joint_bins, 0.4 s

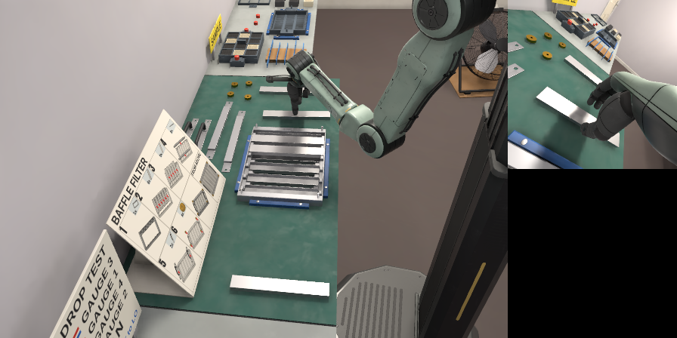R joints 39 11 96 -24 -79 40, 467 -405 50, 0 0 -100, 16 -99 0, 44, tips 20 24 149, 30 86 150, 8 88 150, -13 48 79. Torso joints 711. Base. Camera 194 909 976, 24 -70 -67, -96 -27 -6

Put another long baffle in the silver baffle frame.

128 128 128 128 128 128 92 128 130 128 129 128 128 128 128 128 128 128 129 128 128 128 128
